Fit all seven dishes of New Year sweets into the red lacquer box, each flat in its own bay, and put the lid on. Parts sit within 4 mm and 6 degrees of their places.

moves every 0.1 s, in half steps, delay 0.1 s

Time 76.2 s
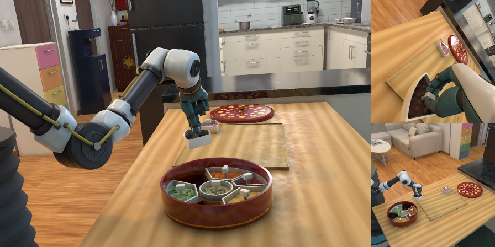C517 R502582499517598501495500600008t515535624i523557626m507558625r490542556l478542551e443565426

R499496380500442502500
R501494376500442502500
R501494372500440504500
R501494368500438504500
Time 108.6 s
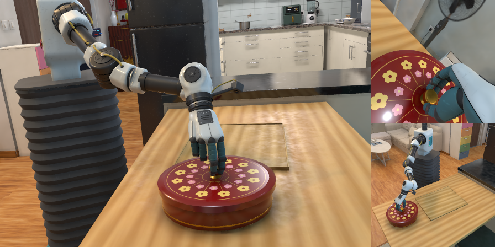C517 R512592451501600498513498401023t514525624i524563625m505563626r490543556l478542551e440537524

Rt500501500i500500501m500499500
Rt500498500i500502500m500502500
Rt500497500i500504500m500504500
Rt500494499i500508499m500509499r500499502l500499501
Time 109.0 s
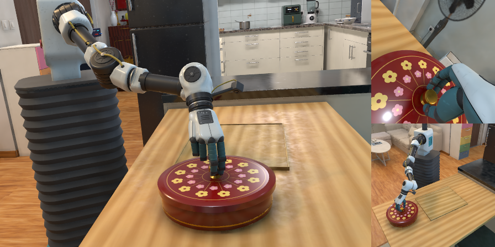C517 R512592451501600498513498401027t514523624i524565626m505565626r490543556l478542551e441537525

Rt501495500i500508500m501509500r500500504l501498505
Rt501499500i500505500m501505500r500499503l500499504
Rt501502500i500501500r500498506l501498504
R494488504t500490500i500512500m500512500l501499504
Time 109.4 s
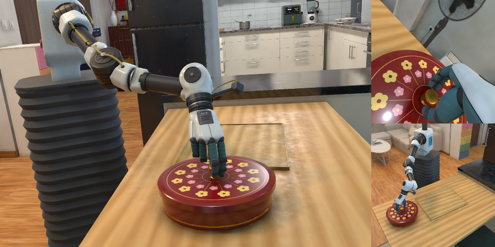C517 R512592451501600498513498401039t515519624i524573625m506573625r490542560l478540555e441537525

R494478504t500485500i500516500m500516500r500499505l501500504
R494458502i500514500r500500502
R494434504r500500502
R496410504l500500501
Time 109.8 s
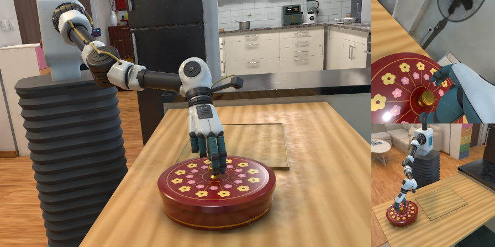C517 R512587451501600498513498401068t515506624i524588626m506588625r490540565l479539559e439535523

R496394504
R494402504
R494420504
R494452506
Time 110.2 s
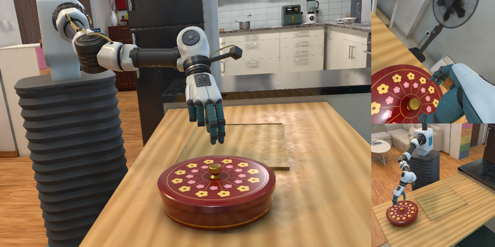C517 R512568451501600498513497401070t515504624i524589625m506589625r490540566l478539560e434524515

R496478506
hold
hold
R494496504
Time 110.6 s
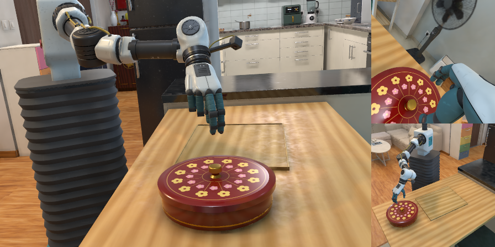C517 R512564451501600498513498401070t515504624i524589625m506589625r490540566l478539560e433519513

hold
hold
hold
hold
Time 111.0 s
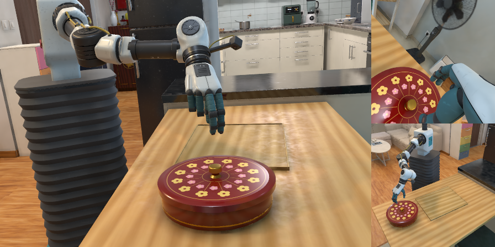C517 R512564451501600498513498401070t515504624i524589625m506589625r490540566l478539560e433519513

hold
hold
hold
hold
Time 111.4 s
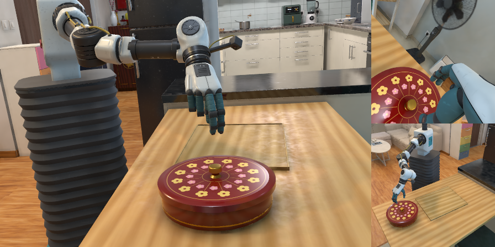C517 R512564451501600498513498401070t515504624i524589625m506589625r490540566l478539560e433519513

done
